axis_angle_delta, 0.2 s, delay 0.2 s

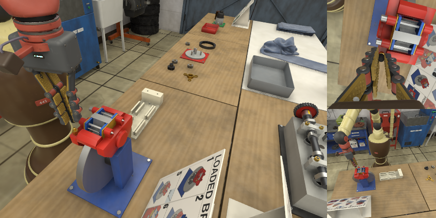R 705 -12 312, -1 1 -100, 79 62 0, 9. Base. Camera 1060 -91 605, -51 56 -65, 69 72 7

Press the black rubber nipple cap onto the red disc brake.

position: 0.0 -0.5 -0.2; rotation: -0.87 -0.49 -0.10 0.4; gripper: 0.0
base: 0.0 0.0 0.0
